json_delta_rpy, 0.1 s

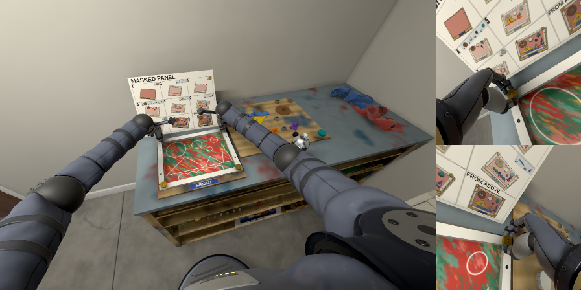R 723 -222 918, 0 0 -100, 94 -35 0, 17, tips 9 31 123, 24 60 124, 6 65 125, -10 41 58, -21 40 52. L 730 98 918, 0 1 -100, -100 0 0, 16, tips 23 -31 124, 23 -65 126, 5 -59 124, -10 -40 59, -21 -40 54. Base. Head -17 49. Camera 125 -22 1499, 63 -19 -75, -29 -96 0

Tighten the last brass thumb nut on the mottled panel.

{"right": {"grip": 0.02, "thumb": {"thumb_x": 1.3, "thumb_y": 0.1, "thumb_z": 0.4}}, "left": {"grip": 0.01, "thumb": {"thumb_x": -1.2, "thumb_y": 1.5, "thumb_z": 0.5}}}
